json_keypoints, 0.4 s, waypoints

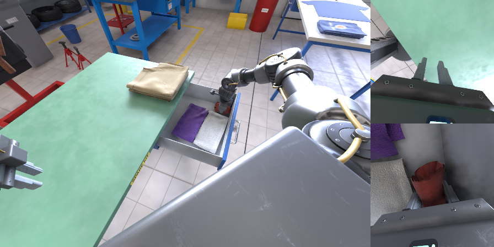R 541 -571 664, 19 -24 -95, 60 -74 31, 48. L 386 240 1001, 0 0 -100, 100 0 0, 28. Base. Head -30 54. Camera 114 -37 1365, 51 -29 -81, -50 -87 0
{"right": {"points": [518.3, -541.6, 777.9, 520.9, -545.8, 653.4, 561.3, -595.6, 674.2]}, "left": {"points": [386.7, 240.2, 1120.7, 410.4, 240.3, 1000.7, 362.5, 240.4, 1000.8]}, "base": [0.0, 0.0, 0.000], "head": [-0.525, 0.942]}

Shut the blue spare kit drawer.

{"right": {"points": [519.9, -542.8, 788.1, 510.3, -531.0, 659.6, 568.9, -603.4, 684.9]}, "left": {"points": [386.6, 240.3, 1120.7, 410.4, 240.3, 1000.7, 362.5, 240.5, 1000.7]}}
